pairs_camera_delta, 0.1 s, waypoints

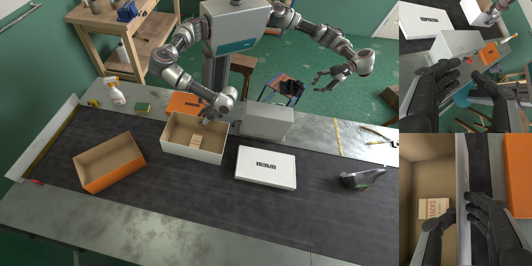R 7 -61 1069, -54 46 70, 22 -73 65, 0, tips 0 -9 144, 23 5 145, 0 6 145, -23 7 146. L 618 -249 1040, -81 49 32, -54 -83 -10, 19, tips 0 19 145, 23 -18 147, 0 -18 147, -23 -18 147. Base. Camera 1038, 0 -56 -83

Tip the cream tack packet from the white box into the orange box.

R: position x=-20 y=-8 z=-31 rotation rx=-0.1 ry=+0.0 rz=+0.0 thumb thumb_x=+0 thumb_y=+23 thumb_z=-13 index index_x=+0 index_y=-10 index_z=-4 middle middle_x=+0 middle_y=-11 middle_z=-5 ring ring_x=+0 ring_y=-13 ring_z=-6 | L: position x=+0 y=+1 z=+0 rotation rx=+0.3 ry=+0.2 rz=-0.8 grip=+1 thumb thumb_x=+0 thumb_y=+1 thumb_z=+0 index index_x=+0 index_y=+0 index_z=+0 middle middle_x=+0 middle_y=-1 middle_z=+0 ring ring_x=+0 ring_y=+0 ring_z=+0 | base forward=+0 left=+0 turn_left=+0.0
